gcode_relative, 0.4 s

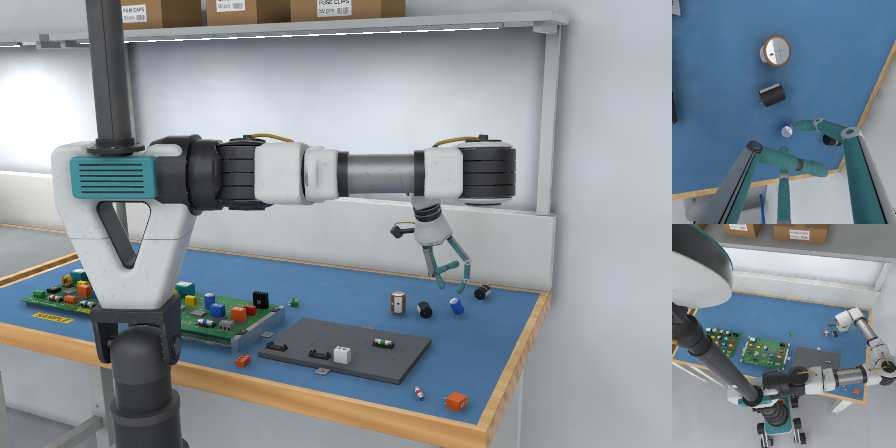R 425 -576 67, 25 -23 -94, 70 -62 34, 59, tips 0 53 154, 23 13 200, -23 13 200. Base. Camera -1045 -452 599, 97 9 -25, 8 -100 -2

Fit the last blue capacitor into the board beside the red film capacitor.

G91 G1 X0.0 Y0.0 Z0.0 A0.0 B0.0 C0.0 S58.4
